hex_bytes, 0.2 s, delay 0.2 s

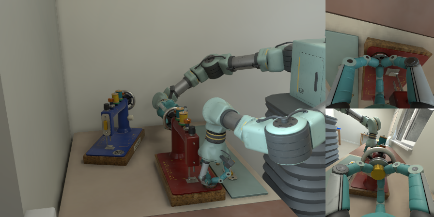R 24 433 1333, 17 -1 -99, -96 24 -17, 26, tips 0 -24 132, 17 9 132, -15 12 132. L 131 553 1024, -9 99 7, -62 0 -79, 7, tips 0 12 132, 9 -5 132, -9 -6 132. Base. Camera 600, -1 29 96, 100 3 0

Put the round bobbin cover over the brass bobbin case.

800800800800800800EC58008008008008008008008008008037FE82C7F98037B9FFF800800800800800800800800800800800800
